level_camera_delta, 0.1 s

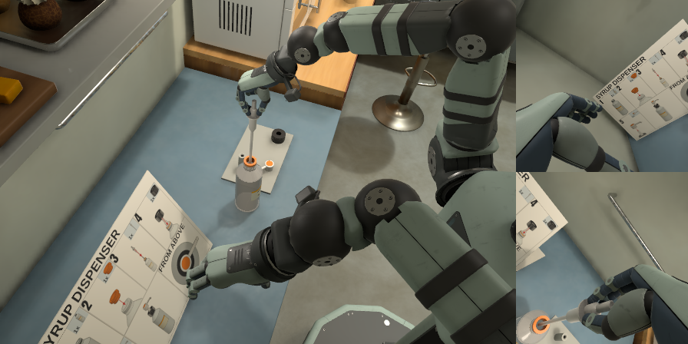R 28 616 653, 3 100 -2, -97 3 26, 9, tips 12 24 104, 19 45 105, 5 46 104, -8 36 47. L -2 551 228, 0 100 0, 100 0 -3, 81, tips 13 10 103, 18 -89 104, 3 -89 105, -11 -90 102. Base. Camera 989, 5 79 61, 100 -7 0

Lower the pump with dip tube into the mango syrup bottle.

R499552500499500500491t501510498i499493497m500497498r500500501 L500500500500500500500 B500500500
